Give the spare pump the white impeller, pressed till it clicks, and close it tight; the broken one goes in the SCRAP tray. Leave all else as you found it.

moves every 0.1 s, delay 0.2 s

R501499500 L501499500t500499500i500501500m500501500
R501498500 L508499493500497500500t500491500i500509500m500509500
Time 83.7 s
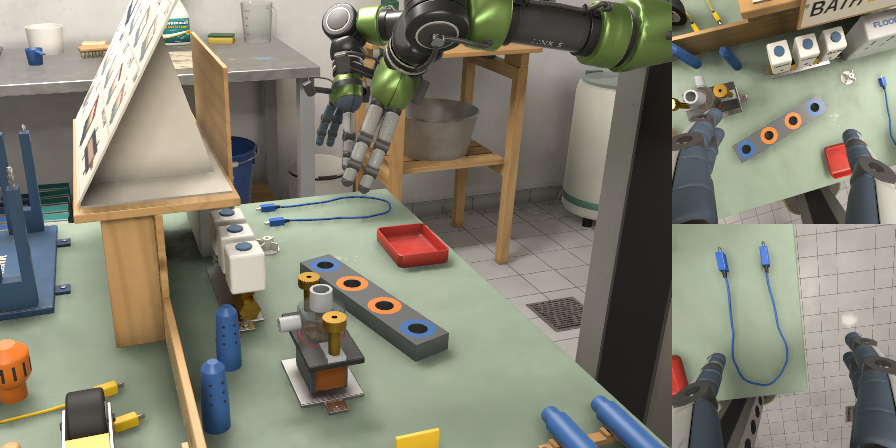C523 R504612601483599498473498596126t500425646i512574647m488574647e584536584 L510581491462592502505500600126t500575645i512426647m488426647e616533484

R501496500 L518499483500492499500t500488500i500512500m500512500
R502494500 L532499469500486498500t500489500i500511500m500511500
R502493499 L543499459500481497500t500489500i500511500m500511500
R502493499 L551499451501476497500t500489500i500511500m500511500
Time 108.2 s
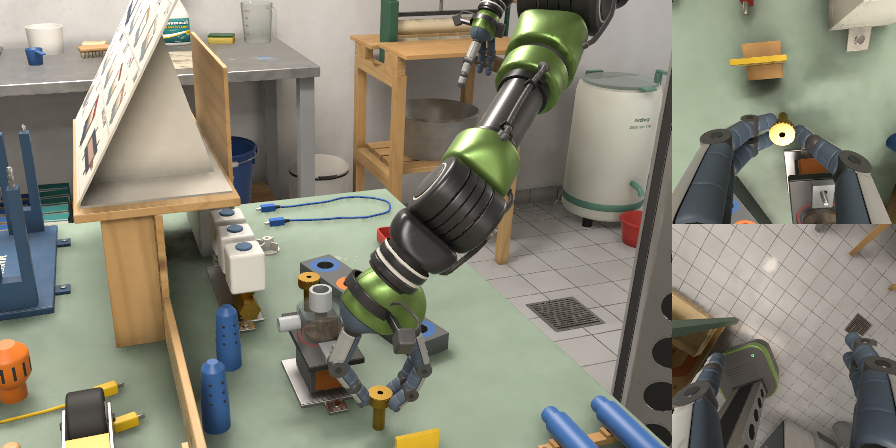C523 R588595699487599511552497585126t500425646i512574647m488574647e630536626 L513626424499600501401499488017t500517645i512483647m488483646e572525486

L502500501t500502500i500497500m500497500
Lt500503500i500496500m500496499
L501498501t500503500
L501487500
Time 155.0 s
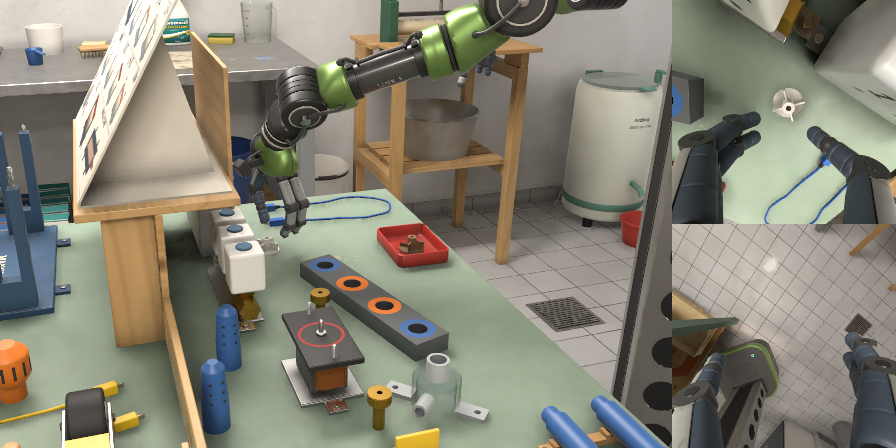C523 R588595699487599511552498585126t500425646i512574647m488574647e630536626 L478626545500600500432500574050t500534645i512466647m488467647e566531525

hold
L496506498t500497500i500504500m500504500
L492512496t500496500i500505500m500505500
L491516495t500496500i500505500m500505500
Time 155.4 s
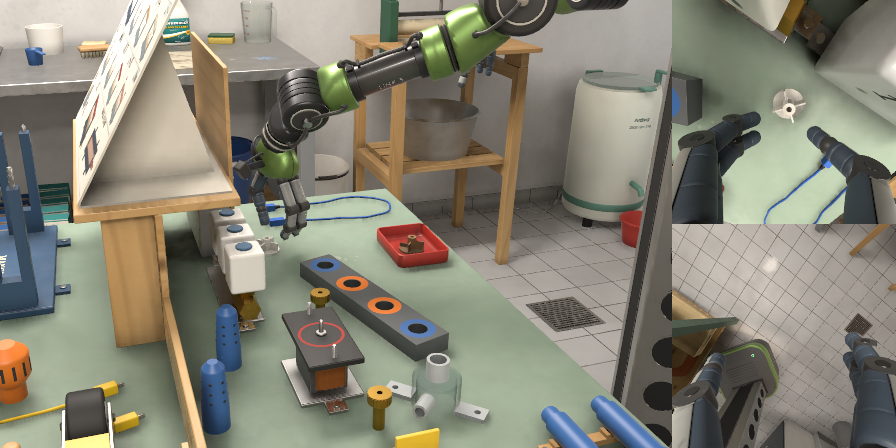C523 R588595699487599511552498585126t500425646i512574647m488574647e630536626 L478627545500600500432500574050t500534645i512467647m488467647e566531525

L493515497t500496500i500505500m500505500
L496512498t500496500i500505500m500505500
L499507499t500496500i500505500m500505500
L501503499t500496500i500505500m500505500
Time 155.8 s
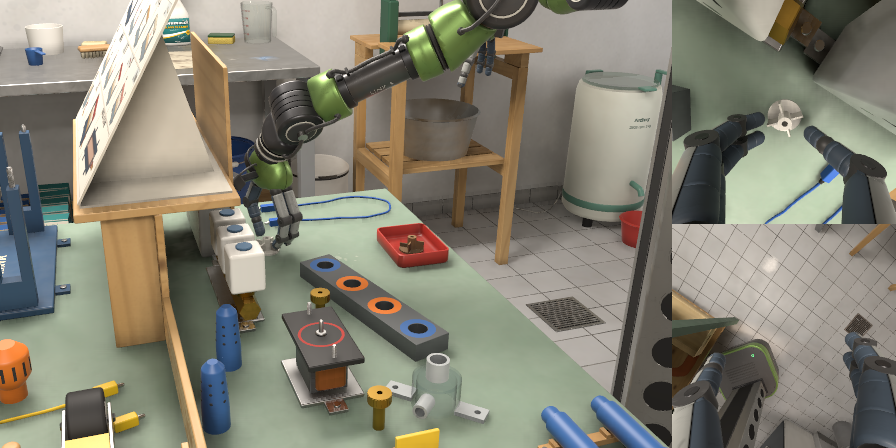C523 R588595699487599511552498585126t500425646i512574647m488574647e630536626 L475632544500600500432500574040t500529645i512472647m488473647e558527525

Lt500496500i500505500m500505500
Lt500496500i500505500m500505500
Lt500496500i500505500m500505500
Lt500496500i500505500m500505500
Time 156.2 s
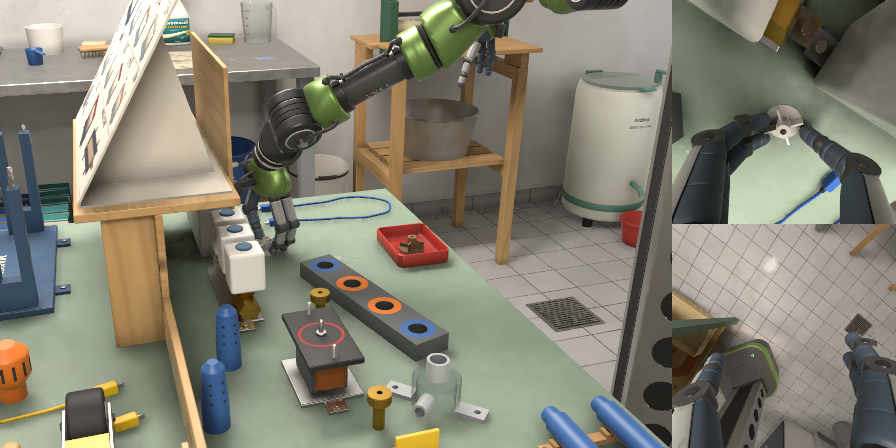C523 R588595699487599511552498585126t500425646i512574647m488574647e630536626 L475634543500600500432500574029t500525645i512478647m488479647e557527525

Lt500496500i500505500m500505500
Lt500501500i500501500m500505500
Li500500499m500505500
Lm500505500
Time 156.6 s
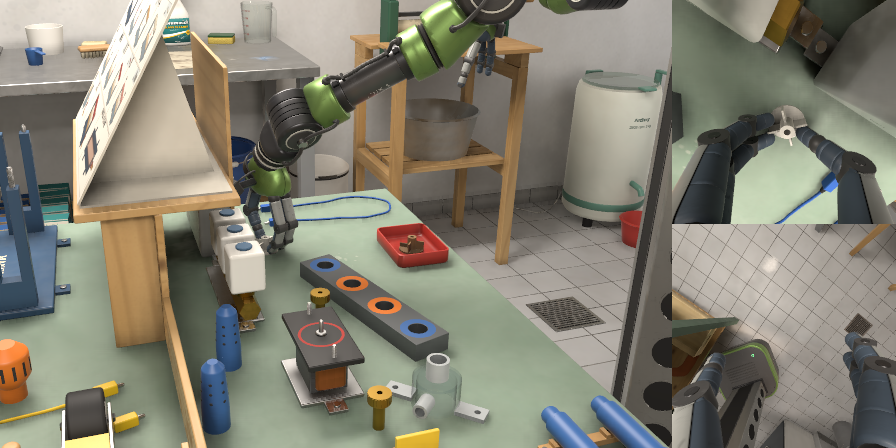C523 R588595699487599511552498585126t500425646i512574647m488574647e630536626 L475634543500600500432500574022t500522645i512481647m488484647e557527525

Lm500506500
Lt500497500i500502500m500502499
Lt500493498i500506499m500504497
Lt500492498m500505497
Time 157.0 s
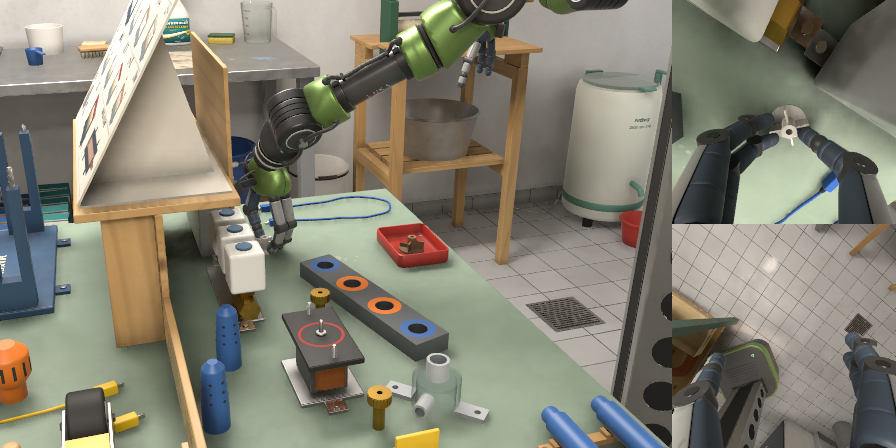C523 R588595699487599511552498585126t500425646i512574647m488574647e630536626 L475634543500600500432500574022t500524645i512481646m488489647e557527525

Lt500491497i500506498m500506497
Lt500490497i500507498m500508497
Lt500489496i500508497m500509496
hold
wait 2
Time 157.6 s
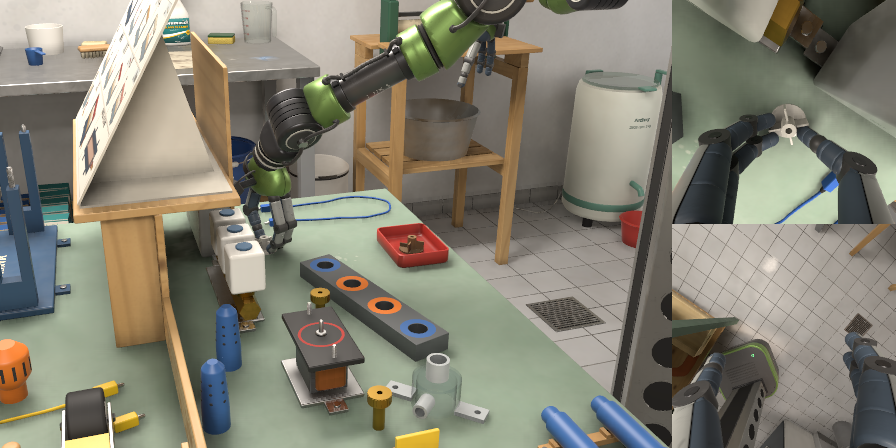C523 R588595699487599511552498585126t500425646i512574647m488574647e630536626 L475634543500600500432500574021t500523645i512482647m488487647e557527525

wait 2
L510491503
L518481505
L521465503
L517452497t500487496i500510497m500510496
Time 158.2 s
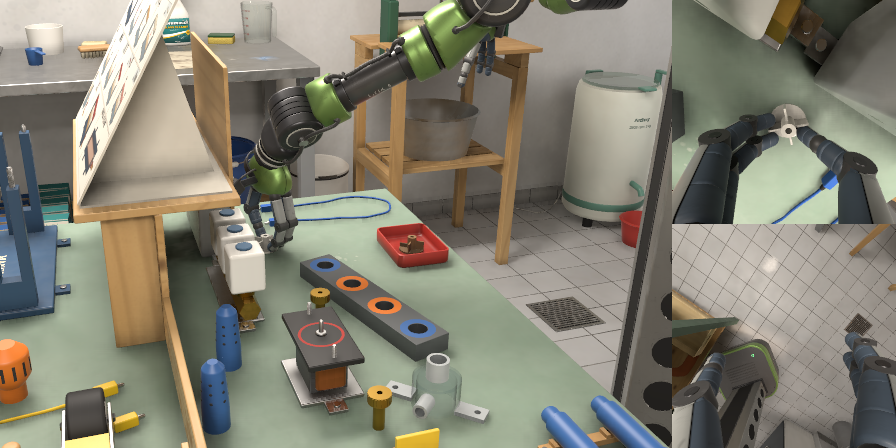C523 R587596699487599511552497585126t500425646i512574647m488574647e630536626 L477631544500600500432500574021t500523645i512482647m488487647e562529525

L512446482t500486495i500511496m500511495
L510449466t500484494i500512495m500513494
L511463449
L512478437m500513495
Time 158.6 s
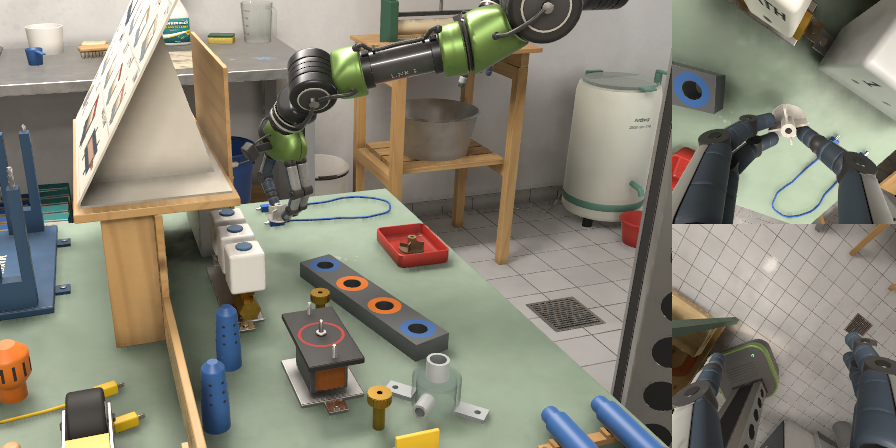C523 R588595699487599511552498585126t500425646i512574647m488574647e630536626 L482614540499600500432500574021t500522645i512482647m488487647e577534523

L514491431
L514497429
L515499429
L515499428
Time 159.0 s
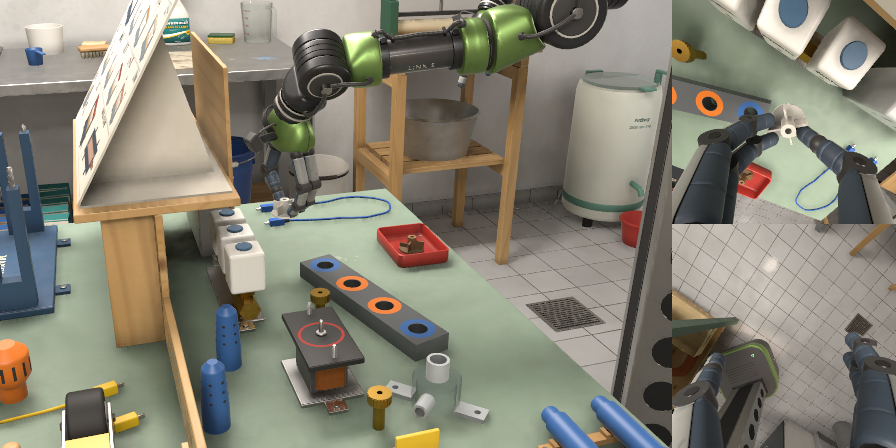C523 R588595699487599511552498585126t500425646i512574647m488574647e630536626 L486608517500600500432499574021t500522645i512482647m488487647e581534519

L515499429
L514500429
L514500429
L514500429
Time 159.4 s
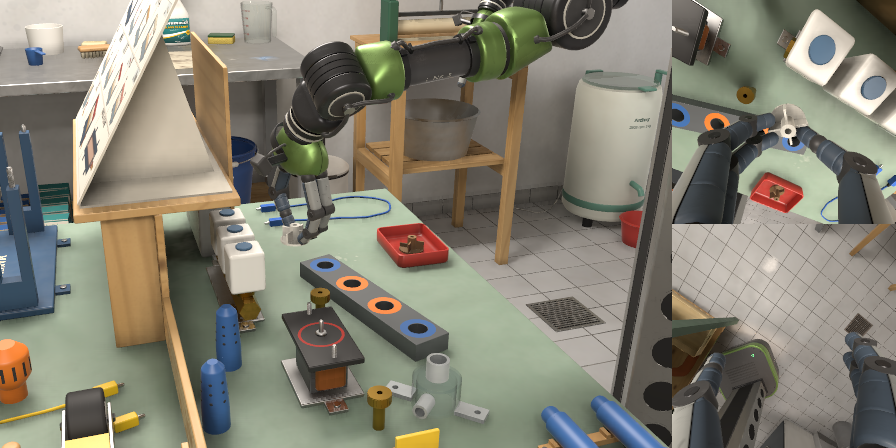C523 R588595699487599511552498585126t500425646i512574647m488574647e630536626 L490608494500600500432499574021t500522645i512482647m488487647e580534516

L515499429
L514499431
L513499436
L512499445
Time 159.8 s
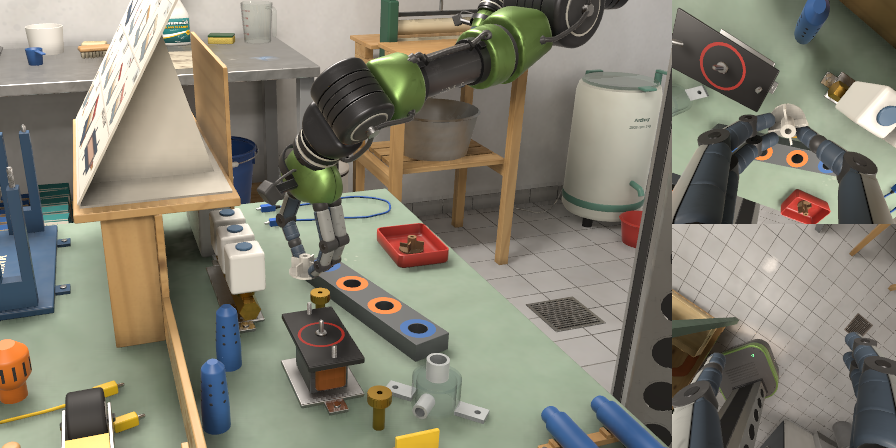C523 R588595699487599511552498585126t500425646i512574647m488574647e630536626 L495608466500600500432499574021t500522645i512482647m488487647e573531504

L509501460t500487495i500511496m500511495
L506503474t500488496i500509497m500510496
L503503487t500489497m500509496
hold
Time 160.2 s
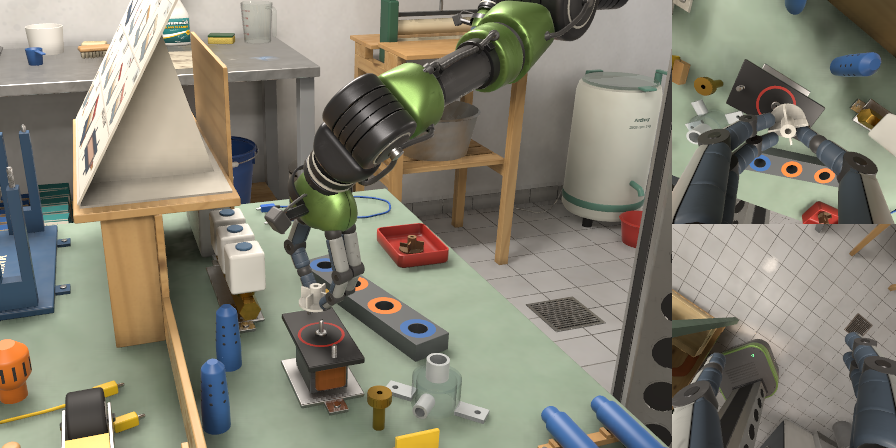C523 R588595699487599511552497585126t500425646i512574647m488574647e630536626 L498609450500600500432500574021t500522645i512482647m488487647e569527495

hold
hold
hold
hold
L502499501
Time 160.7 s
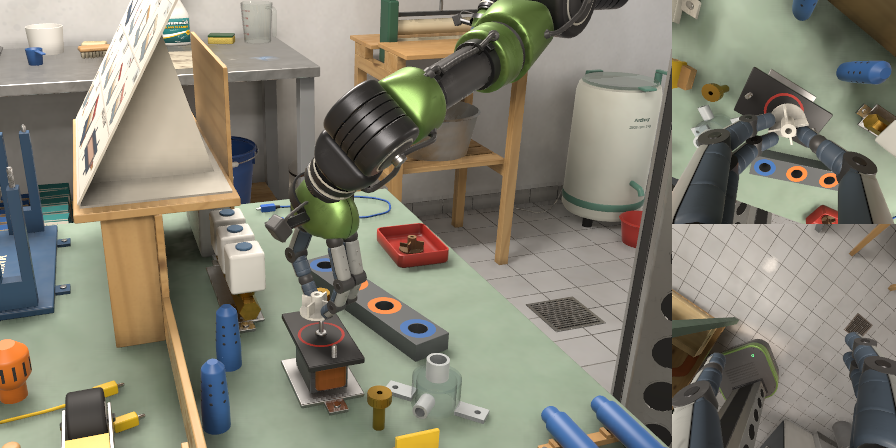C523 R588595699487599511552497585126t500425646i512574647m488574647e630536626 L498610448500600500432500574021t500522645i512482647m488487647e568527494

hold
hold
L501499501
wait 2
L502502499500500501500
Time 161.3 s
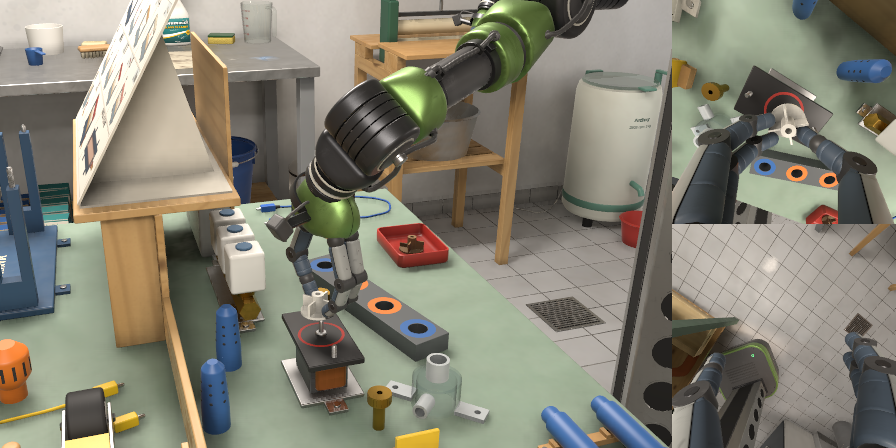C523 R588595699487599511552497585126t500425646i512574647m488574647e630536626 L498610449500600500432500574021t500522645i512482647m488487647e568527494

L504504498
L504505498
L503505499500500501500
L502505500
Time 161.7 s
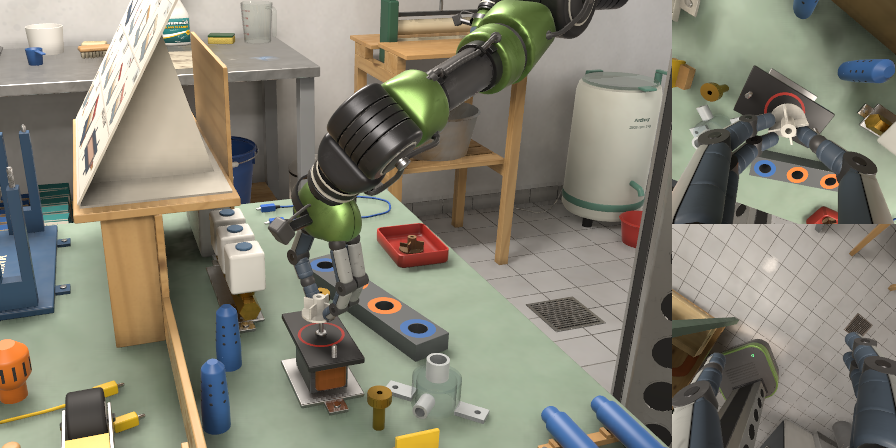C523 R588595699487599511552497585126t500425646i512574647m488574647e630536626 L499611448499600500432500574021t500522645i512482647m488487647e568527494

L501507501
L501508501
L501509500
L501510501t500488496i500510497m500511496
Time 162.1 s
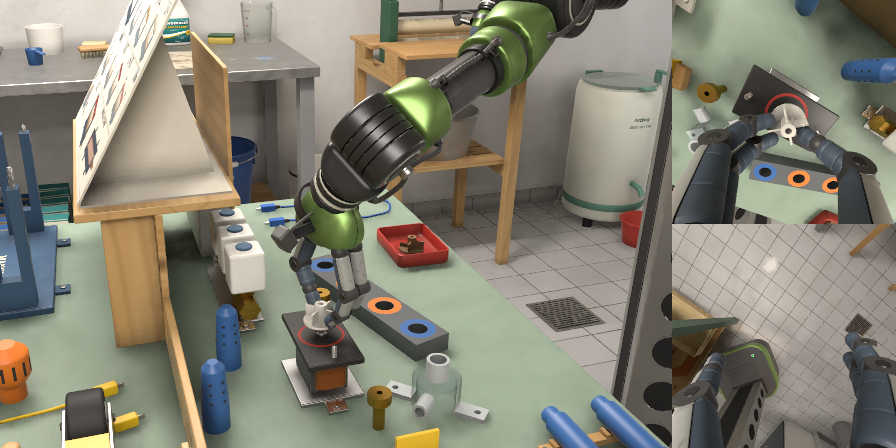C523 R588595699487599511552498585126t500425646i512574647m488574647e630536626 L499613448499600500432499574021t500522645i512482647m488487647e568526493

L501508501t500489496i500509497m500509496
L501505501
Li500510497m500510496
Lt500487496i500511497m500511496
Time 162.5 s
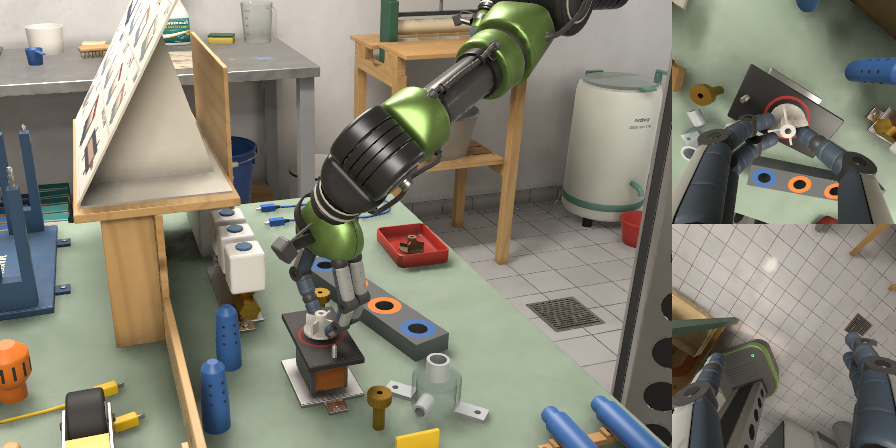C523 R588595699487599511552497585126t500425646i512574647m488574647e630536626 L499616448499600500432499573021t500522645i512482647m488487647e567526492

Lt500485495i500512496m500513495
Li500513496
hold
L501505501
L501508501
L501512501
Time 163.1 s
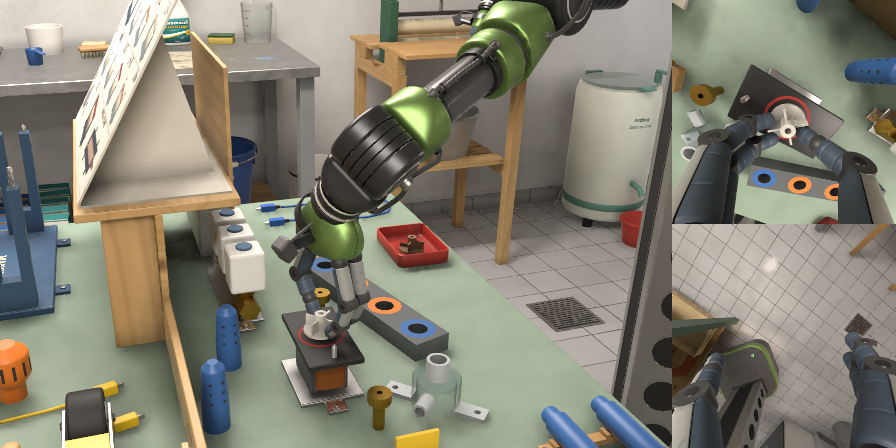C523 R588595699487599511552498585126t500425646i512574647m488574647e630536626 L499616448498600500432499573021t500522645i512482647m488487647e567526492

L501514501
L501515501
L501517501
hold
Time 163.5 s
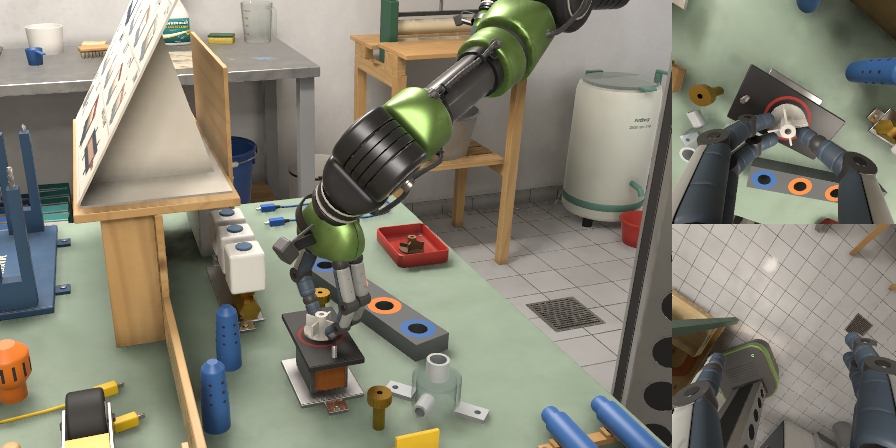C523 R588596699487599511552498585126t500425646i512574647m488574647e630536626 L499616448498600499432499573021t500522645i512481646m488487647e566525491

L501516501
L501510501
L501504501
L500499501
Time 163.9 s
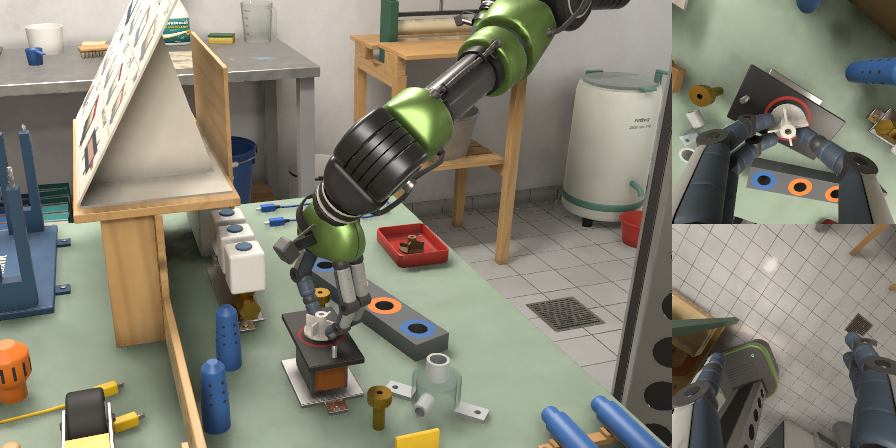C523 R589596699487599511552498585126t500425646i512574647m488574647e630536626 L499617448497600499432499573021t500522645i512481646m488487647e566525491

L501496501
L501496501
L501496501
hold
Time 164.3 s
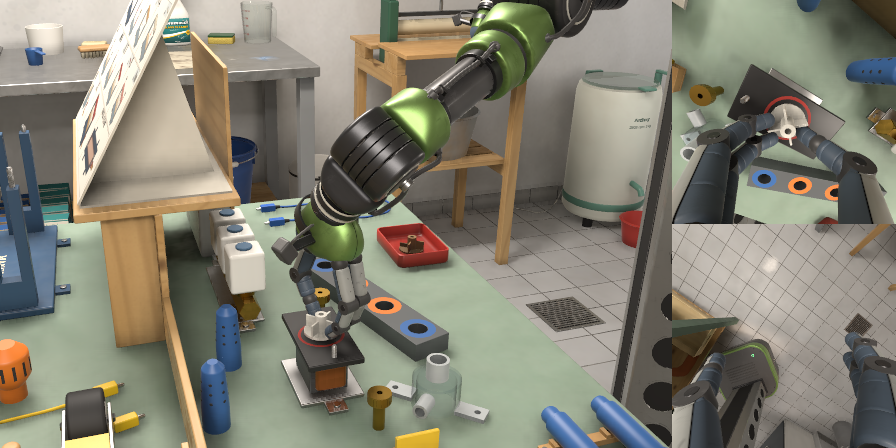C523 R587595698487599511552497585126t500425646i512574647m488574647e630536626 L499616448499600500432500573021t500522645i512482646m488487647e567526493

hold
L501497501t500489496i500509497m500509496
L501498501t500505500i500493500m500490500
Lt500523501i500474500m500470500
L501499500t500530501i500468500m500463500
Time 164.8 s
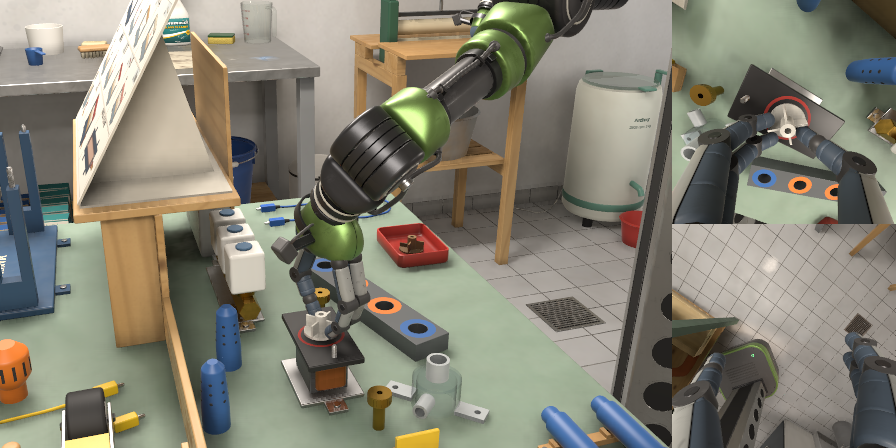C523 R587595699487599511552497585126t500425646i512574647m488574647e630536626 L499616448499600500432500574021t500522645i512481647m488487647e567526492

hold
L501498500
L503488500499500501500
L508478499497500503500
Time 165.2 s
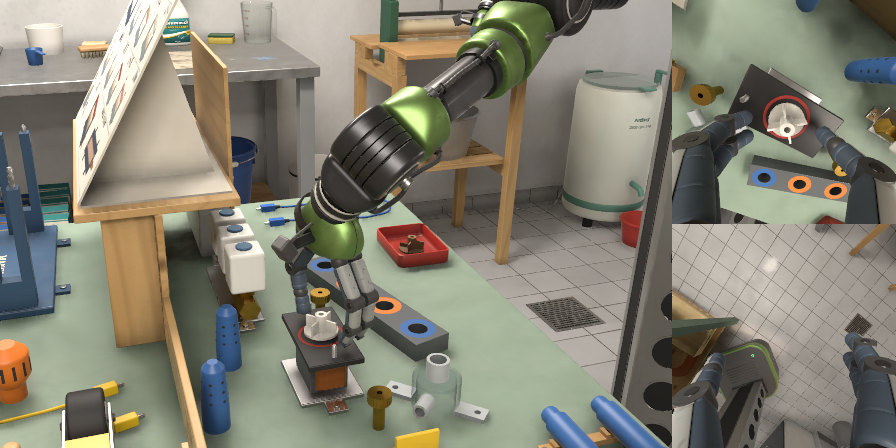C523 R588595699487599511552498585126t500425646i512574647m488574647e630536626 L499616448499600500432499574080t500549646i512452647m488453647e567526492

L525479497490500511500
L542486494483501518500t500501500
L553494494478501523500
L554497493476501525500
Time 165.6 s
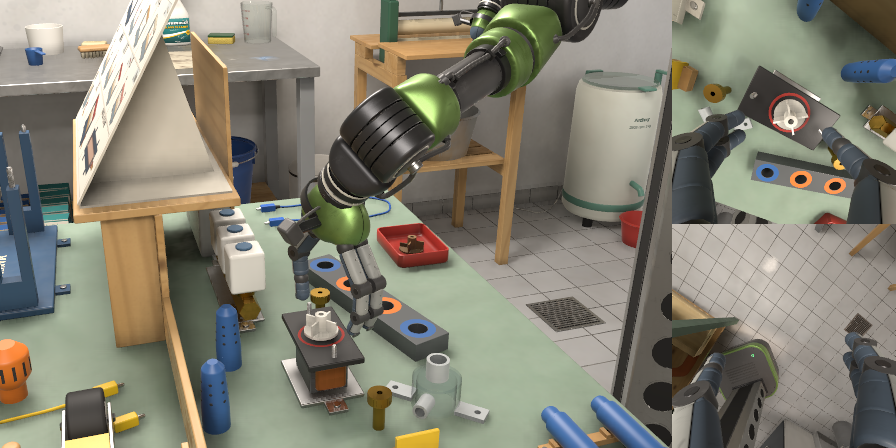C523 R587595699487599511552497585126t500425646i512574647m488574647e630536626 L503610447491599493432499574085t500551646i512450647m488450647e579532502

L552500494475501526500
L550504493475501526500
L549510492475501526500
L546514491477500524500
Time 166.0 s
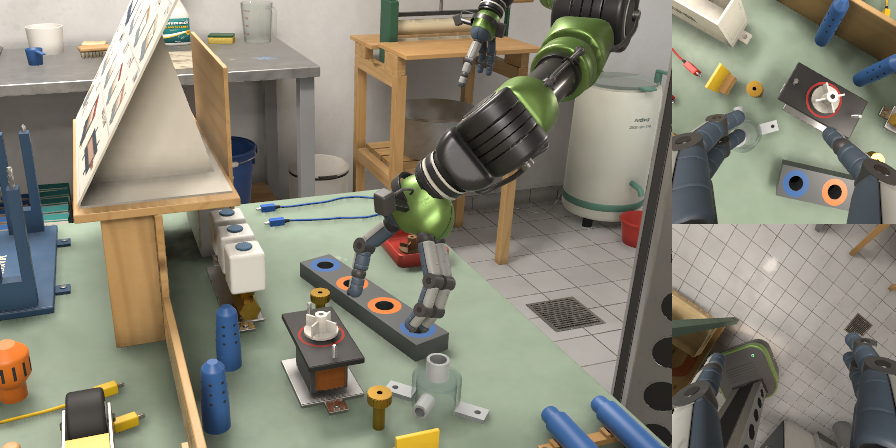C523 R588595699487599511552498585126t500425646i512574647m488574647e630536626 L521609444461586467434499575085t500552646i512449647m488450647e596536522

L535518493482500519500
L522519496487500512500
L510514498493500506500
hold
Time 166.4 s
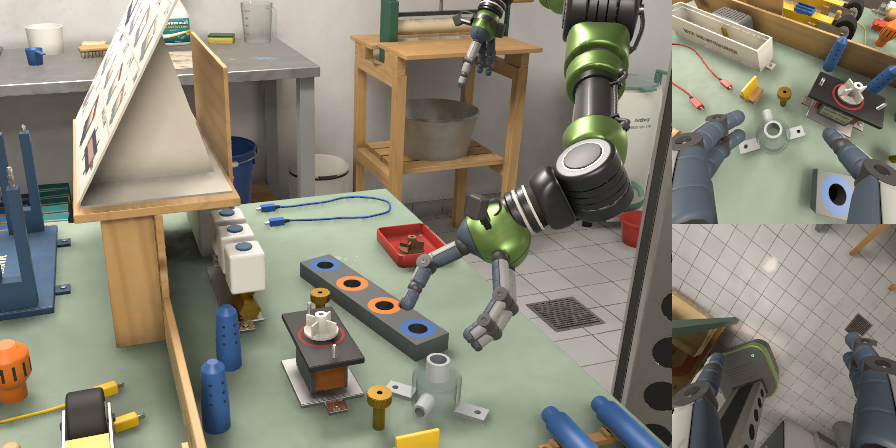C523 R588595699487599511552498585126t500425646i512574647m488574647e630536626 L535613440440562449435499576085t500552646i512449647m488450647e597536527

hold
hold
L501500500500500500500
L501500500
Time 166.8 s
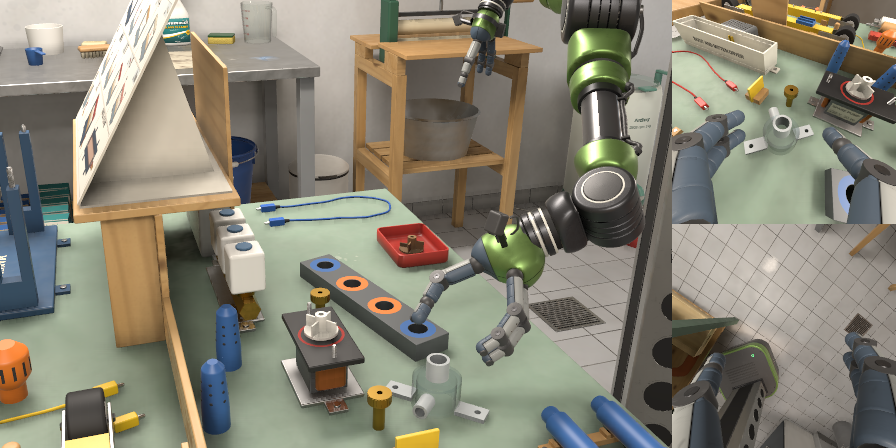C523 R588595699487599511552498585126t500425646i512574647m488574647e630536626 L537616440438557446435500576085t500552646i512449647m488450647e597536526

L499507498t500496500i500505500m500505500
L495519494500501500500
L492530491500502500500t500496500m500505500
L490534490t500496500i500505500m500505500
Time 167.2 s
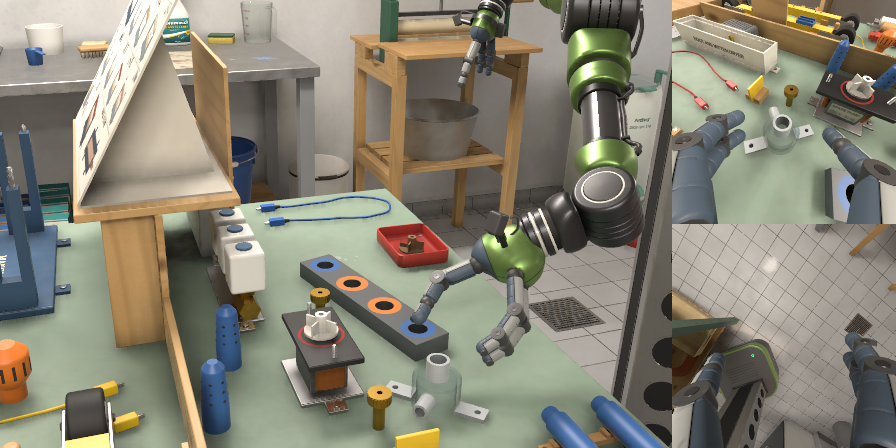C523 R588595699487599511552498585126t500425646i512574647m488574647e630536626 L536617440438557446435500576082t500550646i512451647m488452647e596536524

L491530492t500496500i500505500m500505500
L494522494t500496500i500505500m500505500
L497513497t500495500i500505500m500505500
Lt500495500i500505500m500505500
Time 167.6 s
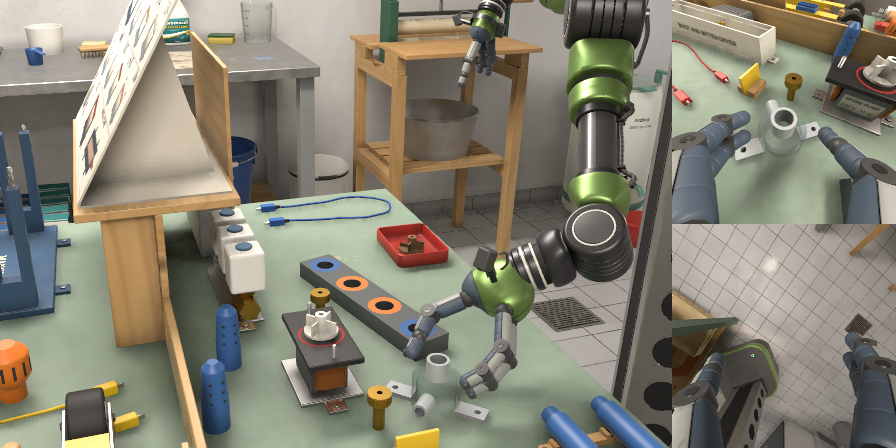C523 R588595699487599511552498585126t500425646i512574647m488574647e630536626 L533628437437557447436500577071t500546646i512457647m488457647e593535510

Lt500495500i500505500m500505500
Lt500495500i500505500m500505500
Lt500495500i500505500m500505500
L501500500t500495500i500505500m500505500
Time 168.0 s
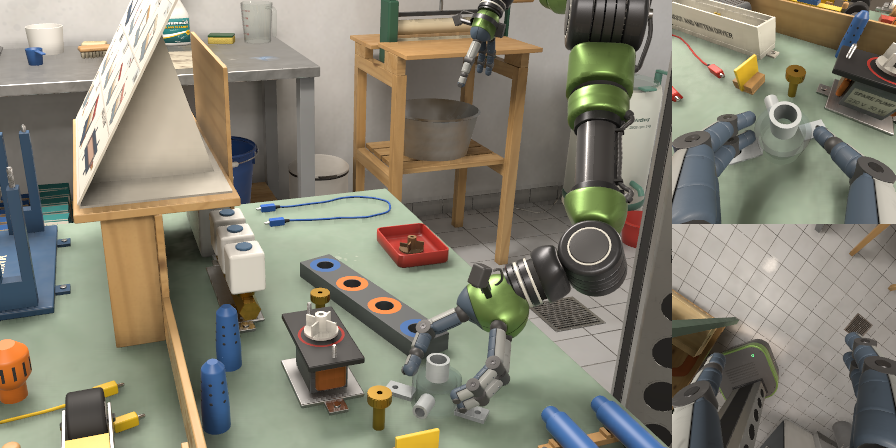C523 R588595699487599511552498585126t500425646i512574647m488574647e630536626 L532631436437557447436500577060t500540646i512463647m488463647e592534508

Lt500495500i500505500m500505500
Lt500495499i500504499m500504499
Lt500484497i500511498m500511498
Lt500474492i500519495m500519495
Lt500472491i500521495m500521495
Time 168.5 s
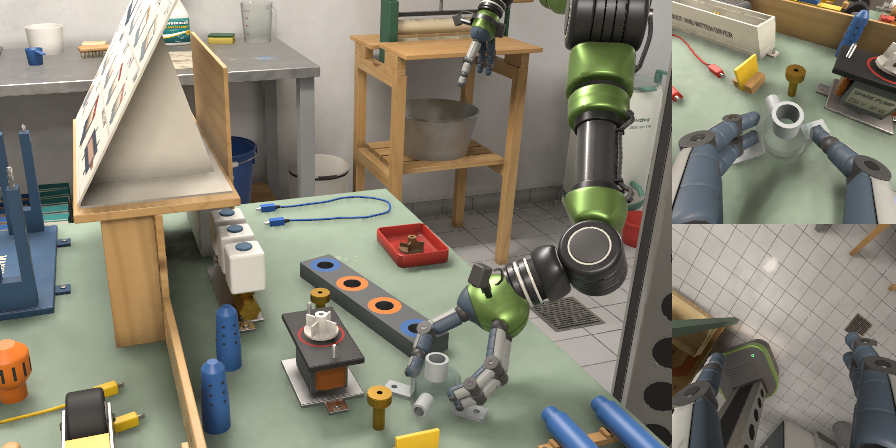C523 R588595699487599511552498585126t500425646i512574647m488574647e630536626 L532631436437557447436500577053t500537646i512466647m488466647e593534508

Lt500472491i500523494m500523494
Lt500473492m500524494
hold
L500501499
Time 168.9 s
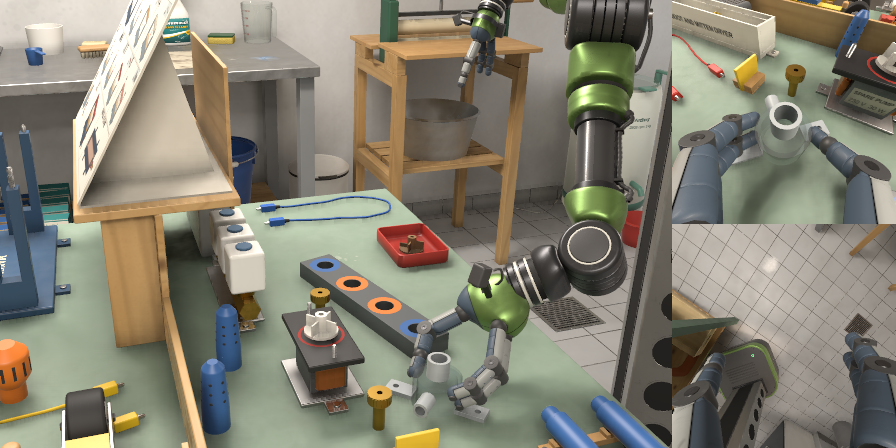C523 R588595699487599511552498585126t500425646i512574647m488574647e630536626 L532631436437557447436500577050t500534645i512467646m488466646e593534508

hold
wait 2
L501488500500502500500
L500474500500505501500
L495456500500513501500
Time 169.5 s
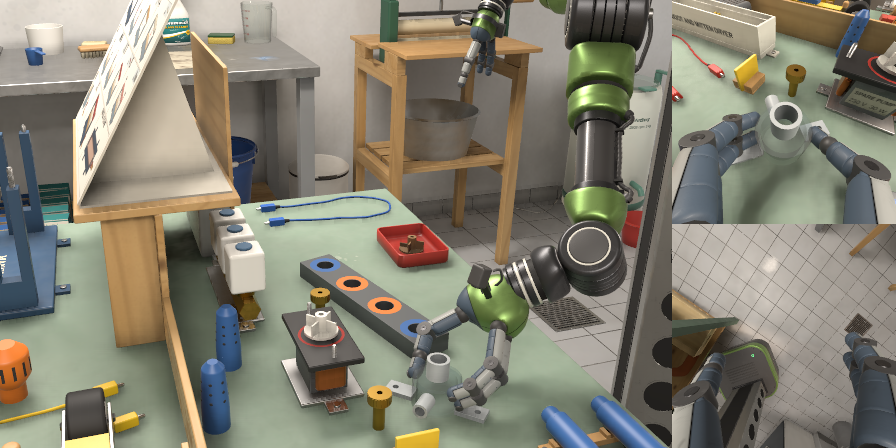C523 R588595699487599511552498585126t500425646i512574647m488574647e630536626 L532631436437557447436501577050t500534645i512467646m488466646e593535508

L489446502500521501500
L477445506500528500500
L463454511500532500500
L448469514500534500500
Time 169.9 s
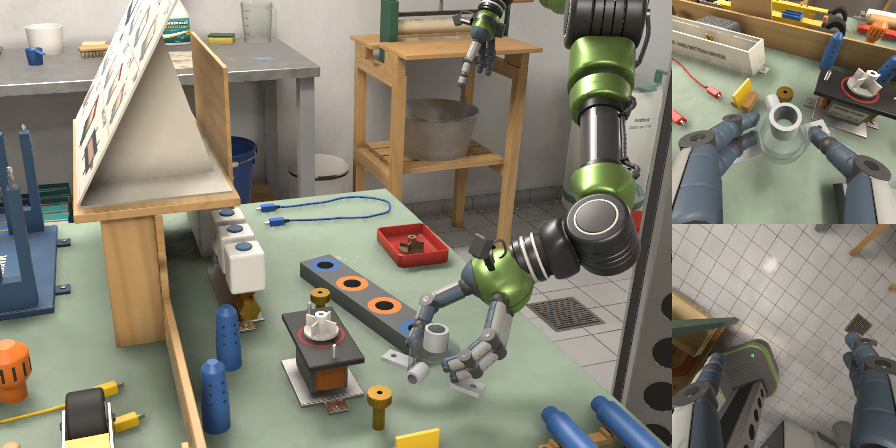C523 R588595699487599511552498585126t500425646i512574647m488574647e630536626 L529616437429557459450500587050t500534645i512467646m488466646e594535513

L440484516500534500500
L439494517501530500500
L445499516501525500500
L463506512500516501500
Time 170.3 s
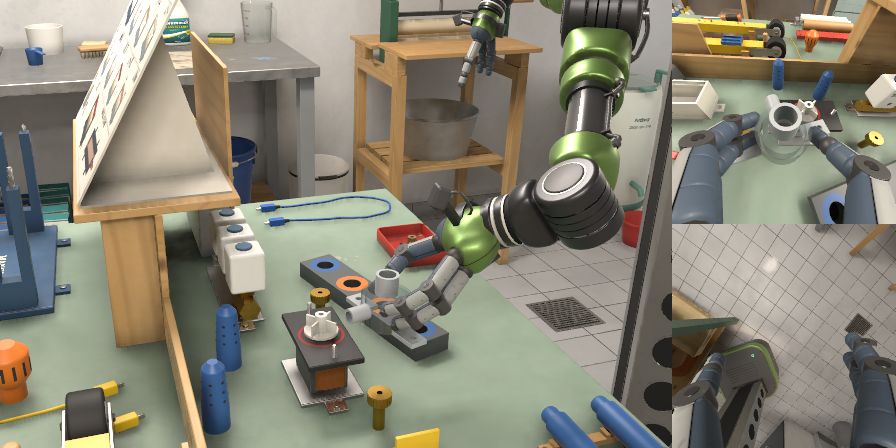C523 R588595699487599511552498585126t500425646i512574647m488574647e630536626 L511606443419558490488501599050t500534645i512467646m488466646e586532499

L481511507500509501500
L495511504
hold
hold
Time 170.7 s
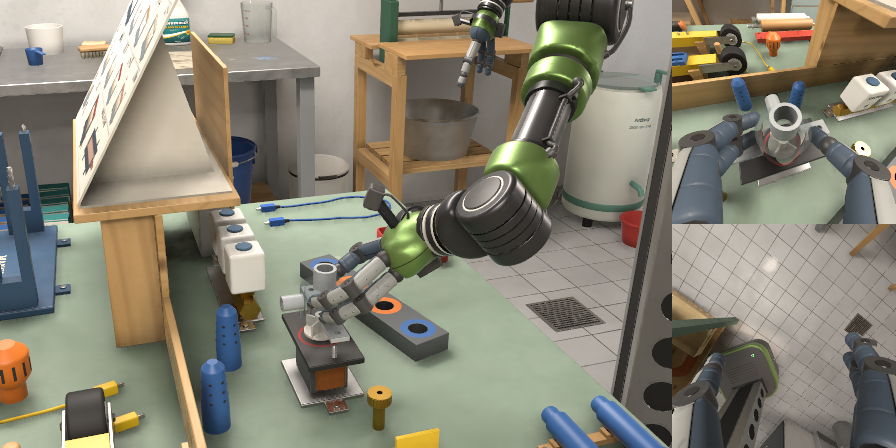C523 R587595699487599511552497585126t500425646i512574647m488574647e630536626 L499608447418557506507500600050t500534645i512467646m488466646e577527488

hold
hold
L500500499
L500502499
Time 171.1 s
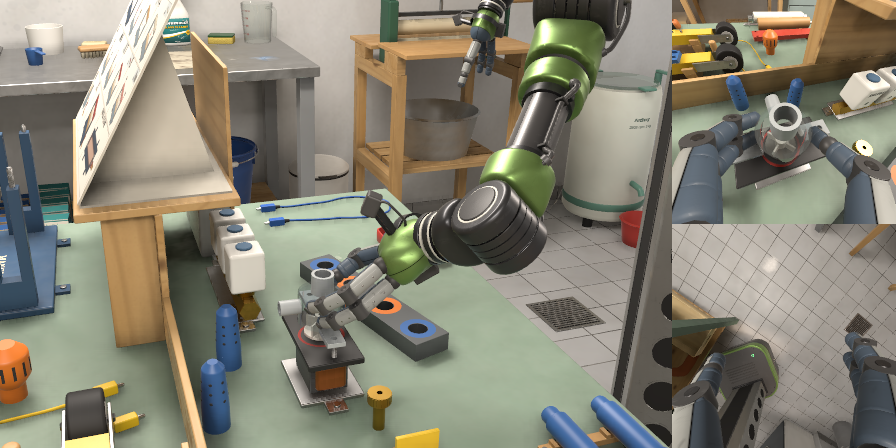C523 R588595699487599511552497585126t500425646i512574647m488574647e630536626 L499609447418557506508500600050t500534645i512467646m488466646e577527488

L500503499
L501504500
L501504500
L501504500
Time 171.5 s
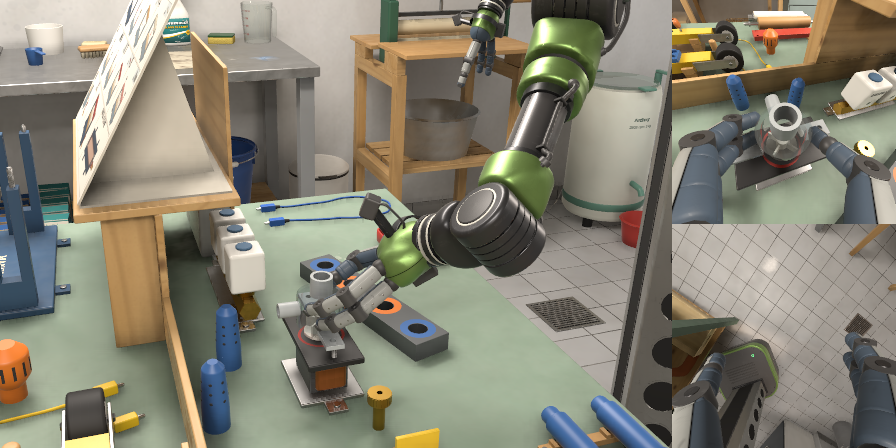C523 R588595699487599511552497585126t500425646i512574647m488574647e630536626 L498610447418557506508500600050t500534645i512467646m488466646e576526486

L501502500
hold
L501500500
hold
